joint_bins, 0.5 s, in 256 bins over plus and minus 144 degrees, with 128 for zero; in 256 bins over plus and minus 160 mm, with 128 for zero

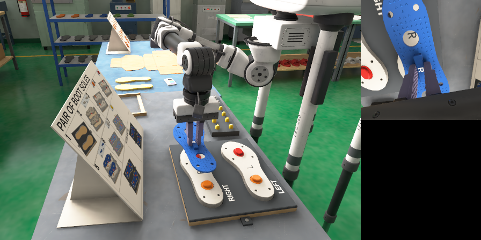R joints 20 109 -82 118 -69 88 7, 542 278 106, 0 -1 -100, 100 5 0, 13. Torso joints 575. Base. Camera 698 886 510, -17 -86 -48, -98 18 2

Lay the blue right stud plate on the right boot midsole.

121 125 125 126 124 127 134 0 128 128 128 128
